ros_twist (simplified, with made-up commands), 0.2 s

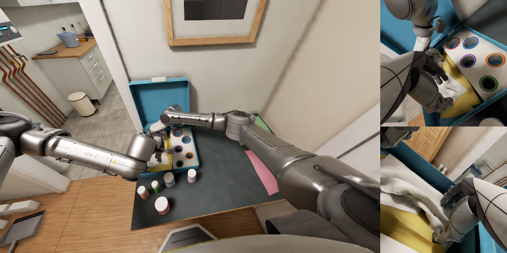R 661 81 26, 2 4 -100, 3 100 4, 64, tips 12 10 134, 24 90 136, 7 90 136, -11 90 131. L 490 58 113, -6 1 -100, -99 12 6, 40, tips 14 -23 134, 25 -78 135, 7 -79 135, -12 -79 131. Base. Head -12 46. Camera 135 -16 661, 68 -14 -72, -20 -98 0

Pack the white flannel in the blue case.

right_twist: {linear: {x: 0.000, y: 0.028, z: 0.001}, angular: {x: 0.00, y: 0.00, z: 0.00}}
right_gripper: {position: 0.059}
right_thumb: {thumb_x: 0.001, thumb_y: 0.008, thumb_z: -0.002}
right_index: {index_x: 0.000, index_y: 0.000, index_z: 0.000}
right_middle: {middle_x: 0.000, middle_y: 0.000, middle_z: 0.000}
right_ring: {ring_x: 0.000, ring_y: 0.000, ring_z: 0.000}
left_twist: {linear: {x: 0.000, y: 0.000, z: 0.000}, angular: {x: 0.00, y: 0.00, z: 0.00}}
left_gripper: {position: 0.039}
left_thumb: {thumb_x: 0.000, thumb_y: 0.000, thumb_z: 0.000}
left_index: {index_x: 0.000, index_y: 0.000, index_z: 0.000}
left_middle: {middle_x: 0.000, middle_y: 0.000, middle_z: 0.000}
left_ring: {ring_x: 0.000, ring_y: 0.000, ring_z: 0.000}
cmd_vel: {linear: {x: 0.000, y: 0.000}, angular: {z: 0.00}}
head: {pan: 0.00, tilt: 0.00}
